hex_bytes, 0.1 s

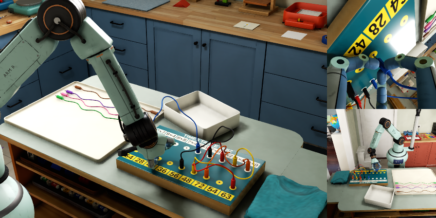R -34 801 1148, 16 74 65, 20 -67 72, 12, tips 0 -13 131, 12 7 130, -12 8 130. Base. Camera 1669, -1 49 87, 100 2 0

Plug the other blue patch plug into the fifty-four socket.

7FF7FB80D800800800FFF800800800800800800800800800800800800
